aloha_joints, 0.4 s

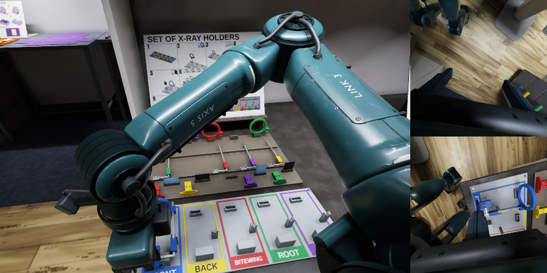R joints 108 20 -102 127 -79 76 35, 280 -31 105, -1 -1 -100, 93 -35 -1, 0. L joints 24 113 -4 125 120 -95 31, 285 379 242, 0 0 -100, 0 100 0, 110. Torso joints 276. Base. Head -29 37. Camera 105 -42 463, 70 -39 -60, -48 -87 0
[0.426, 1.966, -0.062, 2.178, 2.089, -1.666, 0.536, 1.00, 1.887, 0.352, -1.780, 2.224, -1.377, 1.321, 0.607, 0.00, 0.276, 0.000, 0.000, 0.000, -0.506, 0.647]

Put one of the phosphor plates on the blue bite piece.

[0.426, 1.965, -0.062, 2.178, 2.089, -1.666, 0.536, 1.00, 1.871, 0.345, -1.797, 2.226, -1.403, 1.309, 0.618, 0.00, 0.276, 0.000, 0.000, 0.000, -0.504, 0.647]
